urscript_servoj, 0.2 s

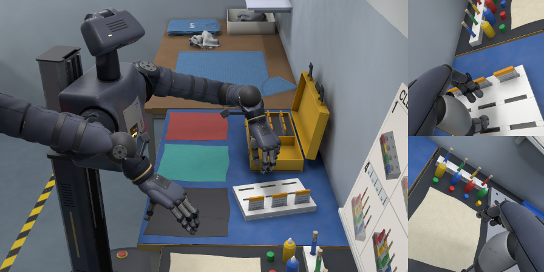R joints 30 134 -32 134 106 -35 26, 367 -395 211, 0 0 -100, 100 0 0, 96, tips 15 -12 123, 21 106 124, 4 106 125, -13 107 122, -28 104 102. L joints 67 31 -59 108 63 -79 20, 524 34 124, 0 0 -100, -68 74 0, 28, tips 15 -25 125, 23 -68 125, 6 -68 125, -10 -40 66, -22 -39 60. Torso joints 585. Base. Camera 681 -1268 946, -22 85 -48, 97 25 -1
servoj([0.5243, 2.3360, -0.5546, 2.3461, 1.8479, -0.6029, 0.4462]) # right
rq_move(0) # right
set_thumb([0.015, -0.012, 0.123]) # right
set_index([0.021, 0.106, 0.124]) # right
set_middle([0.004, 0.106, 0.125]) # right
set_ring([-0.013, 0.107, 0.122]) # right
set_little([-0.028, 0.104, 0.102]) # right
servoj([1.1699, 0.5450, -1.0226, 1.8879, 1.1072, -1.3711, 0.3477]) # left
rq_move(181) # left
set_thumb([0.015, -0.025, 0.125]) # left
set_index([0.023, -0.068, 0.125]) # left
set_middle([0.006, -0.068, 0.125]) # left
set_ring([-0.010, -0.040, 0.066]) # left
set_little([-0.022, -0.039, 0.060]) # left
set_torso([0.585])
set_base([0.000, 0.000, 0.0000])

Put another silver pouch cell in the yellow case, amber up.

servoj([0.5254, 2.3352, -0.5556, 2.3454, 1.8491, -0.6032, 0.4443]) # right
servoj([1.1978, 0.4229, -1.0517, 1.7860, 1.1320, -1.3541, 0.2519]) # left
rq_move(179) # left
set_little([-0.021, -0.039, 0.059]) # left
set_base([0.000, 0.000, -0.0003])
